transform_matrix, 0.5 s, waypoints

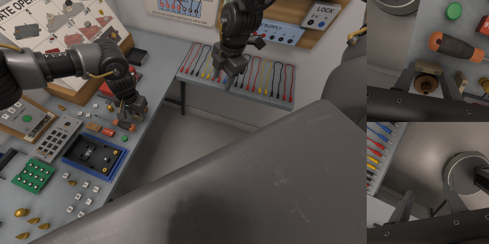R 401 -321 973, 0 0 -100, -100 0 0, 57. L 503 -6 821, 0 0 -100, 66 75 0, 47. Base. Camera 109 -29 1388, 43 -21 -88, -44 -90 0
right matrix: 0.002 -1.000 0.000 0.401 -1.000 -0.002 -0.001 -0.321 0.001 0.000 -1.000 0.973; gripper: 0.057
left matrix: -0.752 0.659 -0.003 0.503 0.659 0.752 0.002 -0.006 0.004 0.000 -1.000 0.821; gripper: 0.047
base: 0.000 0.000 0.000

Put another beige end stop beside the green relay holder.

right matrix: -0.015 -1.000 -0.001 0.404 -1.000 0.015 -0.001 -0.312 0.001 0.001 -1.000 0.970
left matrix: -0.740 0.672 -0.004 0.501 0.672 0.740 0.002 0.000 0.004 -0.001 -1.000 0.862; gripper: 0.034
